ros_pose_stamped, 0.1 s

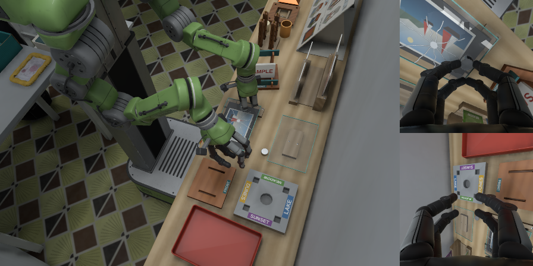R 469 -216 190, 56 -15 -82, -83 -4 -56, 32, tips 19 -24 147, 18 24 146, -18 24 147, -18 -24 146. L 407 78 51, 5 3 -100, -54 84 0, 19, tips 18 18 146, 18 -17 146, -18 -7 143, -18 5 142. Base. Camera 595 -561 986, -28 42 -86, 92 39 -11
right_pose: {position: {x: 0.4689, y: -0.2161, z: 0.1904}, orientation: {x: -0.672, y: 0.676, z: -0.261, w: 0.151}}
right_gripper: {position: 0.0320}
right_thumb: {thumb_x: 0.0186, thumb_y: -0.0235, thumb_z: 0.1469}
right_index: {index_x: 0.0184, index_y: 0.0244, index_z: 0.1464}
right_middle: {middle_x: -0.0184, middle_y: 0.0243, middle_z: 0.1470}
right_ring: {ring_x: -0.0184, ring_y: -0.0238, ring_z: 0.1464}
left_pose: {position: {x: 0.4069, y: 0.0781, z: 0.0514}, orientation: {x: -0.281, y: 0.959, z: 0.005, w: 0.026}}
left_gripper: {position: 0.0188}
left_thumb: {thumb_x: 0.0182, thumb_y: 0.0179, thumb_z: 0.1460}
left_index: {index_x: 0.0184, index_y: -0.0168, index_z: 0.1462}
left_middle: {middle_x: -0.0184, middle_y: -0.0069, middle_z: 0.1426}
left_ring: {ring_x: -0.0184, ring_y: 0.0053, ring_z: 0.1423}
base: {forward: 0.0000, left: 0.0000, turn_left: 0.000}

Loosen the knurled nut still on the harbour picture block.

right_pose: {position: {x: 0.4687, y: -0.2162, z: 0.1906}, orientation: {x: -0.672, y: 0.676, z: -0.261, w: 0.152}}
right_gripper: {position: 0.0317}
right_index: {index_x: 0.0184, index_y: 0.0249, index_z: 0.1466}
right_middle: {middle_x: -0.0184, middle_y: 0.0239, middle_z: 0.1465}
right_ring: {ring_x: -0.0184, ring_y: -0.0240, ring_z: 0.1471}
left_pose: {position: {x: 0.3979, y: 0.0848, z: 0.0514}, orientation: {x: -0.522, y: 0.852, z: 0.013, w: 0.021}}
left_gripper: {position: 0.0040}
left_thumb: {thumb_x: 0.0182, thumb_y: 0.0070, thumb_z: 0.1420}
left_index: {index_x: 0.0174, index_y: -0.0002, index_z: 0.1401}
left_middle: {middle_x: -0.0184, middle_y: -0.0022, middle_z: 0.1405}
left_ring: {ring_x: -0.0184, ring_y: 0.0007, ring_z: 0.1401}
base: {forward: -0.0001, left: 0.0000, turn_left: 0.000}
